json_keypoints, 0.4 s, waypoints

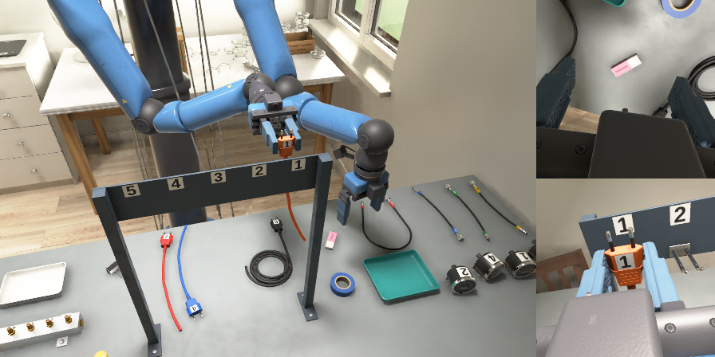R 579 67 439, 97 -24 -1, -24 -97 0, 34. L 602 274 181, 0 0 -100, 0 -100 0, 94. Camera 1098 -245 859, -68 36 -64, 47 88 0
{"right": {"points": [462.2, 95.7, 440.0, 585.2, 93.1, 439.2, 572.2, 40.6, 439.3]}, "left": {"points": [602.0, 274.0, 301.3, 602.0, 217.0, 181.3, 602.0, 331.0, 181.3]}}

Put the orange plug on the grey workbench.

{"right": {"points": [404.7, 76.5, 403.6, 515.4, 66.4, 353.1, 501.6, 23.7, 351.4]}, "left": {"points": [602.1, 273.9, 301.3, 602.1, 216.9, 181.3, 602.1, 330.9, 181.3]}}
